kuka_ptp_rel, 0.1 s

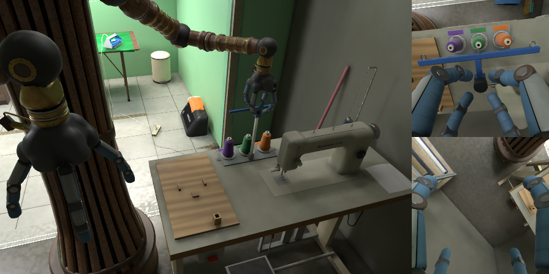R joints 24 85 -83 96 85 -97 -18, 678 -2 553, 0 0 -100, 0 100 0, 195, tips 0 -110 179, 109 0 179, 0 109 179, -109 0 179. L joints -52 -55 91 101 55 -96 -90, 231 793 312, 1 0 -100, -50 87 0, 47, tips 0 34 178, 33 0 178, 1 -33 178, -34 0 178. Torso joints 661. Base. Camera 1165 37 1010, -71 37 -60, 45 89 3

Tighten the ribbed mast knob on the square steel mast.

L: PTP_REL {A1 0.24, A2 -0.73, A3 0.64, A4 1.51, A5 1.00, A6 -1.23, A7 0.79}
L: GRIP(73.9)
L: SET_thumb({thumb_x 0.0, thumb_y 1.8, thumb_z 0.2})
L: SET_index({index_x 2.2, index_y 0.0, index_z 0.2})
L: SET_middle({middle_x 0.0, middle_y -1.9, middle_z 0.2})
L: SET_ring({ring_x -1.9, ring_y -0.2, ring_z 0.4})
